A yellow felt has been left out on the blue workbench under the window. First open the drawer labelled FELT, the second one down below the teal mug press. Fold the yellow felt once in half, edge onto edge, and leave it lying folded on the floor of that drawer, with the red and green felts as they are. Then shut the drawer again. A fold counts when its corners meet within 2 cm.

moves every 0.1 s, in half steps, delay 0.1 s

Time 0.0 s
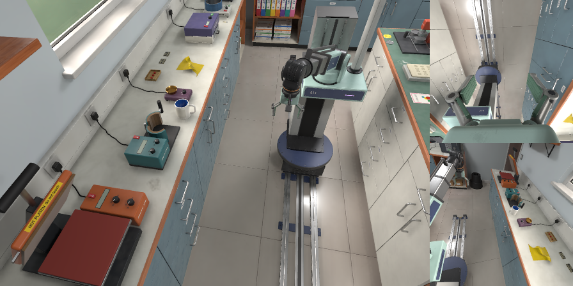C548 R562704474500600500402500521096e575657493

hold
B505500500
B517500500
B534500500
B548500500
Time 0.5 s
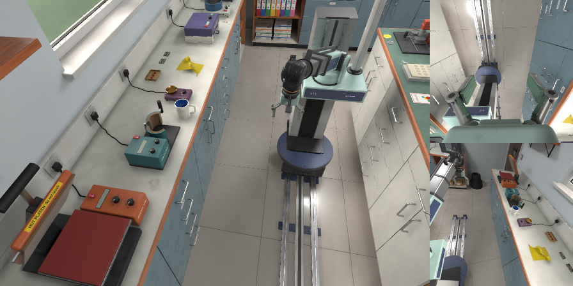C548 R561704470500600500402500521096e575657490

B554500500
B553500501
B546499501
B533499500
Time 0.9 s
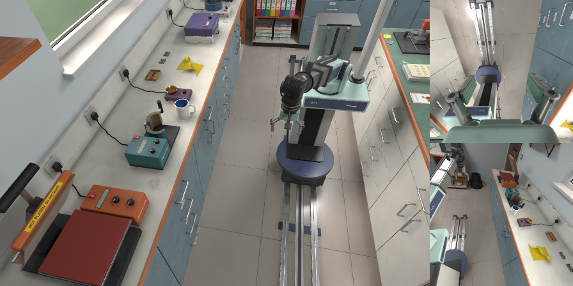C548 R557704448500600500402500521096e570657469

B516500500
hold
hold
hold
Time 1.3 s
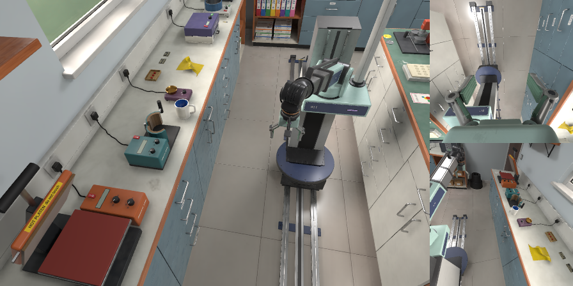C548 R555704442500600500402500521096e568657460

hold
hold
R486520499501500504500
R470542497502500509494
R444574494504500517500
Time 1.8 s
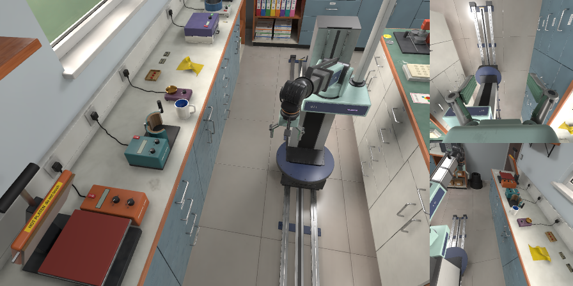C548 R555705442500600500402500521096e568658461

R426598492504500524490
R410618490505500528500
R402630488507500531495
R398636489506500532500
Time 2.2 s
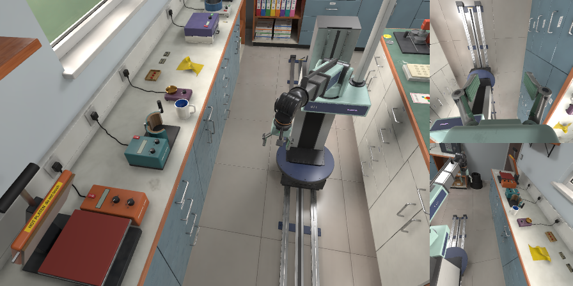C548 R545718441489599502403489521086e565669459

R396640489506500534496
R396640489506500534500
R394640488506500534496
R394640488506500534500
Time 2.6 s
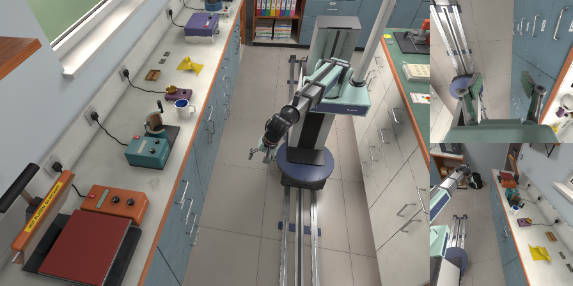C548 R529739439473596506406472520076e559689455

R394640488506500534496
R396640489508500535500
R396638489508500535496
R396638487506500534500
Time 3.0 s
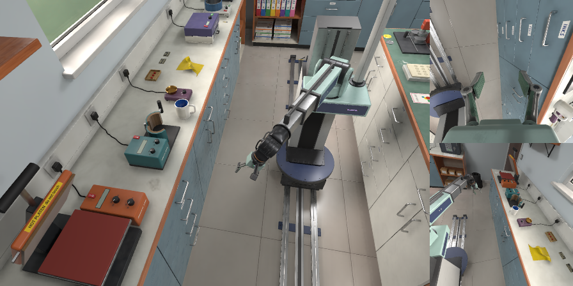C548 R513761437456589510413455519068e553711451

R396640487506500534495
R396640487506500532500
R396640489506500532496
R396640489506500532500
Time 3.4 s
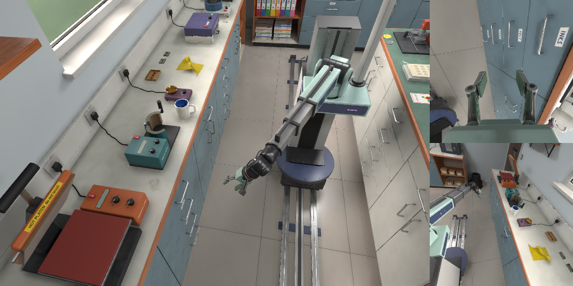C548 R499780436443581513421441517059e546734447

R396640487506500534496
R396640487506500534500
R396638487506498532496
R400634488507498531500
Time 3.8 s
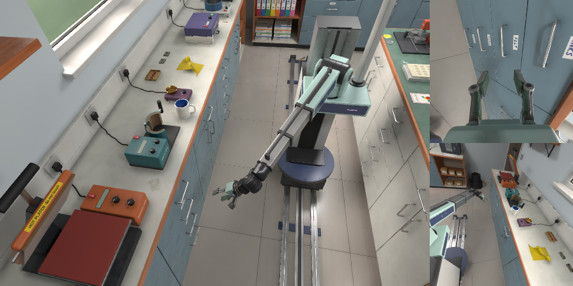C548 R481804434428567516434426515050e537759443

R408624488507498529500
R426604490504500524500
R444578494503500519500
R464548497
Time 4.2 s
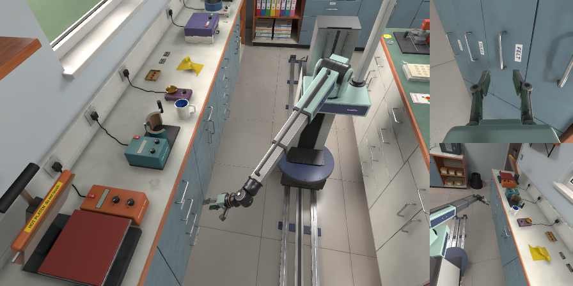C548 R466824432418555518447416511046e528783439

hold
hold
hold
R500502500
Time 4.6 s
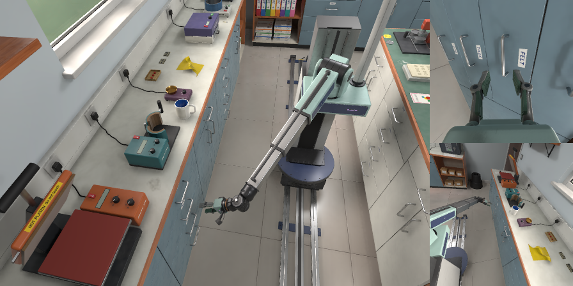C548 R461829431415550518451414511046e525791438

hold
R498502500500500500495
R480510505
R456522510500500500488
R430534518
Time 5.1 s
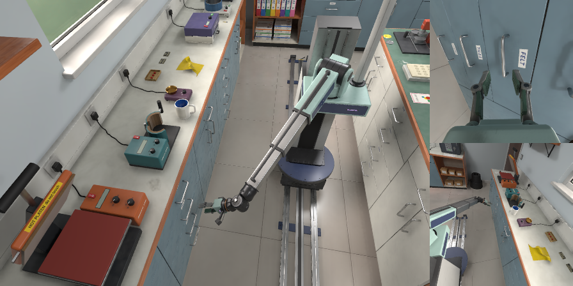C548 R460830432415550518451414511037e524791438

R413542520
R415542520
R424538516
R439534514
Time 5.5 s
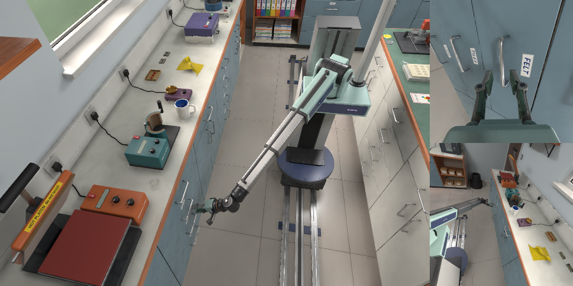C548 R448836434415550518451414511034e514797440

R450528512
R465520508
hold
hold
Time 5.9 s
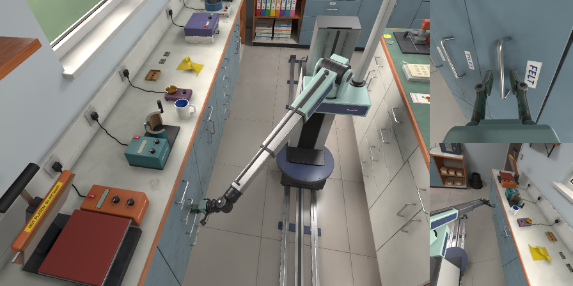C548 R441840436415550518451414511034e505801441

R498502501500500500466
hold
hold
hold
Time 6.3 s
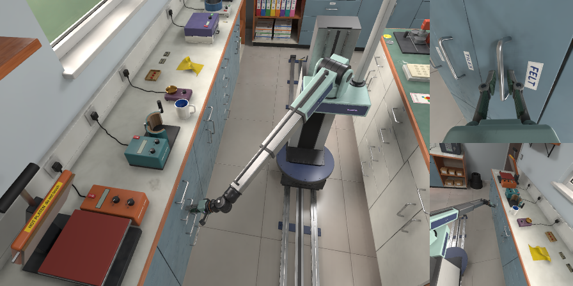C548 R439841436415550518451414511012e504802441

hold
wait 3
R513500497
R531500493
R555500487
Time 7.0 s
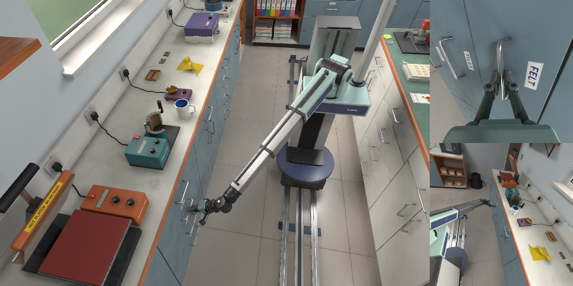C548 R440841436415550518451414511009e504802441

R579500482
R602500478
R622500474
R635500471
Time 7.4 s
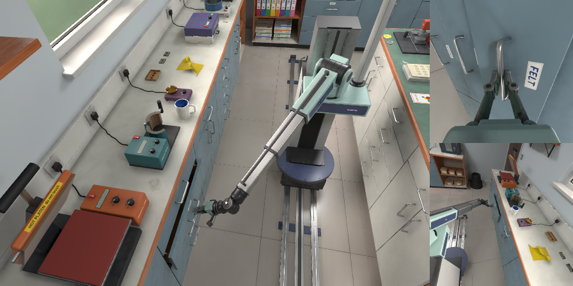C548 R451841434415550518451414511009e513801440

R639500470
R640500468
R640500468
R640500468
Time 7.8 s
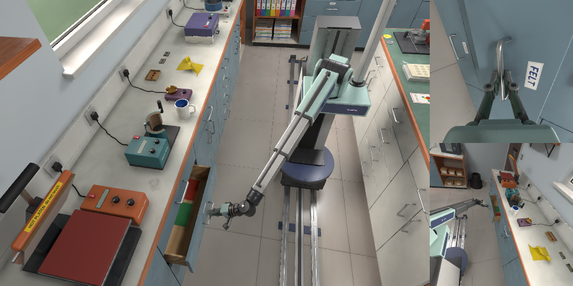C548 R472841429415550518451414511009e532801437

R640500468
R640500468
R637500470
R635500469
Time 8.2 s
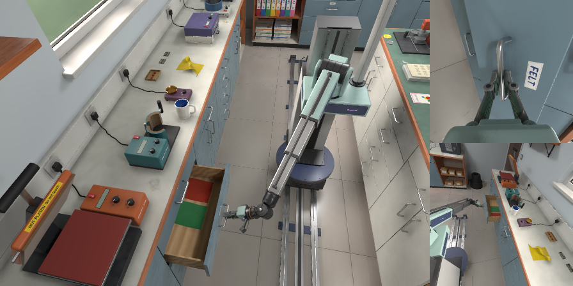C548 R494841425415550518451414511009e552801433

R628500472
R609500475
R585500480
R552500488
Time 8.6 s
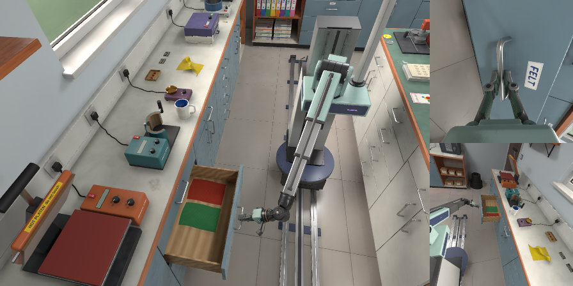C548 R513841421415550518451413511009e569800430

hold
R511500497
hold
hold
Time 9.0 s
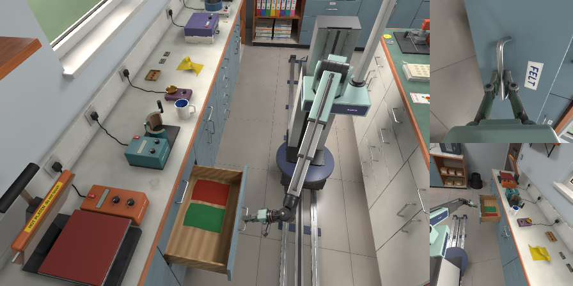C548 R518841420415550518451414511009e575800429

hold
R500500500500500500521
hold
hold
